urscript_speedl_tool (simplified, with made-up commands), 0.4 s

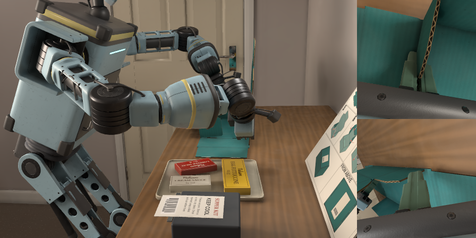R 196 335 1044, 28 68 68, -15 73 -67, 0. L 194 372 1396, 42 90 -8, -20 0 -98, 3. Base. Camera 390, -1 26 97, 100 5 0

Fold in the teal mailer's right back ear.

right: speedl(in_tool([-0.017, -0.052, 0.072, -0.07, 0.04, -0.06]), a=5)
right: rq_move(254)
left: speedl(in_tool([0.000, 0.000, 0.000, 0.00, 0.00, 0.00]), a=5)
left: rq_move(255)
set_base([0.000, 0.000, 0.000])
